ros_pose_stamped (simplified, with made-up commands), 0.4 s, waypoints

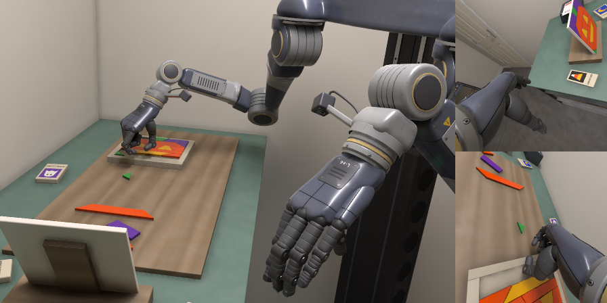R 360 -480 52, -2 0 -100, 99 17 -2, 14, tips 17 27 106, 17 68 108, 6 44 72, -10 40 63, -22 40 56. L 517 277 198, 0 0 -100, -100 0 0, 96, tips 15 12 123, 21 -106 124, 4 -106 125, -13 -107 122, -28 -104 102. Base. Camera 911 596 517, -58 -73 -35, -80 60 7
right_pose: {position: {x: 0.3595, y: -0.4800, z: 0.0516}, orientation: {x: -0.644, y: -0.765, z: 0.009, w: 0.008}}
right_gripper: {position: 0.0140}
right_thumb: {thumb_x: 0.0173, thumb_y: 0.0266, thumb_z: 0.1061}
right_index: {index_x: 0.0171, index_y: 0.0676, index_z: 0.1082}
right_middle: {middle_x: 0.0060, middle_y: 0.0437, middle_z: 0.0722}
right_ring: {ring_x: -0.0098, ring_y: 0.0397, ring_z: 0.0627}
right_little: {little_x: -0.0219, little_y: 0.0396, little_z: 0.0560}
left_pose: {position: {x: 0.5169, y: 0.2773, z: 0.1982}, orientation: {x: 0.707, y: -0.707, z: 0.000, w: 0.001}}
left_gripper: {position: 0.0960}
left_thumb: {thumb_x: 0.0151, thumb_y: 0.0120, thumb_z: 0.1231}
left_index: {index_x: 0.0211, index_y: -0.1056, index_z: 0.1242}
left_middle: {middle_x: 0.0040, middle_y: -0.1062, middle_z: 0.1253}
left_ring: {ring_x: -0.0125, ring_y: -0.1069, ring_z: 0.1215}
left_little: {little_x: -0.0281, little_y: -0.1044, little_z: 0.1022}
base: {forward: 0.0000, left: 0.0000, turn_left: 0.000}

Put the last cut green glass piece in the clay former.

right_pose: {position: {x: 0.4046, y: -0.4451, z: 0.0466}, orientation: {x: -0.826, y: -0.563, z: 0.002, w: 0.004}}
right_thumb: {thumb_x: 0.0177, thumb_y: 0.0267, thumb_z: 0.1070}
right_index: {index_x: 0.0167, index_y: 0.0675, index_z: 0.1081}
right_middle: {middle_x: 0.0065, middle_y: 0.0438, middle_z: 0.0742}
right_ring: {ring_x: -0.0097, ring_y: 0.0397, ring_z: 0.0652}
right_little: {little_x: -0.0214, little_y: 0.0389, little_z: 0.0593}
left_pose: {position: {x: 0.5166, y: 0.2775, z: 0.1985}, orientation: {x: 0.707, y: -0.707, z: 0.000, w: 0.001}}
base: {forward: 0.0002, left: 0.0002, turn_left: 0.000}
